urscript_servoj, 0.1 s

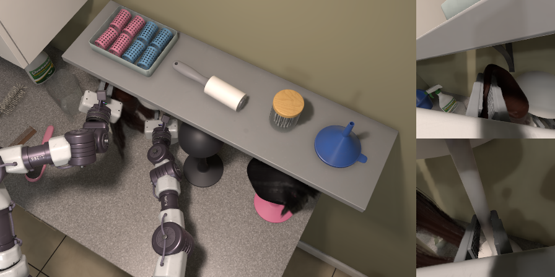R joints 88 -17 -113 31 -1 -14 111, 818 235 163, 83 53 -16, 53 -85 0, 22. L joints 138 31 -125 98 -70 -46 142, 711 327 410, 90 43 -10, 33 -79 -51, 10. Torso joints 696. Camera 242 -297 1473, 37 22 -90, 50 -87 -1
servoj([1.5339, -0.3020, -1.9754, 0.5365, -0.0159, -0.2507, 1.9453]) # right
rq_move(202) # right
servoj([2.4020, 0.5412, -2.1745, 1.7048, -1.2199, -0.8058, 2.4795]) # left
rq_move(230) # left
set_torso([0.696])

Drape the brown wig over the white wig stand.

servoj([1.5359, -0.2996, -1.9749, 0.5423, -0.0154, -0.2541, 1.9454]) # right
rq_move(225) # right
servoj([2.3654, 0.5917, -2.0989, 1.6819, -1.1832, -0.7985, 2.5493]) # left
rq_move(242) # left
